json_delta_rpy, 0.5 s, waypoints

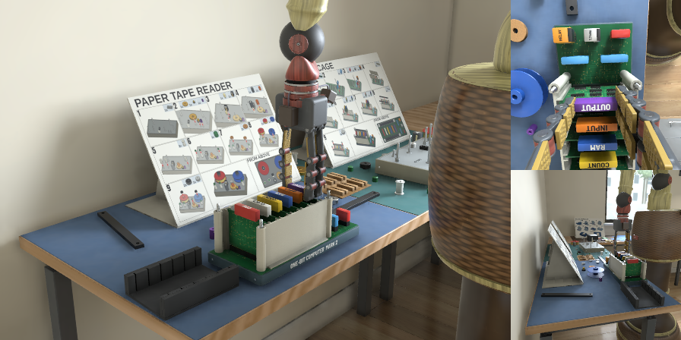R 407 176 128, 0 0 -100, -100 9 0, 52. Base. Camera -224 1118 538, 59 -74 -32, -79 -62 -1

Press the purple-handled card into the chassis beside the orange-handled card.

{"arm": {"position": {"x": 0.5, "y": 0.5, "z": 1.8}, "rotation": {"roll": 0.0, "pitch": 0.1, "yaw": 0.0}, "grip": 0.51}, "base": {"forward": -0.1, "left": -0.1, "turn_left": 0.0}}
